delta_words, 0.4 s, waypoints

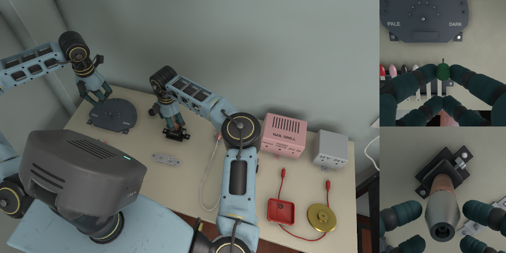R -89 800 560, 0 100 0, 51 0 -86, 32, tips 19 -24 109, 19 24 109, -19 23 109, -19 -24 109. L -324 686 577, 0 100 0, 95 0 -31, 8, tips 18 12 130, 19 -12 131, -19 -6 130, -19 6 130. Base. Camera 901, -2 83 56, 100 2 0

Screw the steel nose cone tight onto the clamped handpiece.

R right 18 near 10 ccw 65 open 1t500500500i500501500m500500500r500500500 L right 0 tipaway 0 close 8t500492497i501514494m500512494r500488494 B500500500
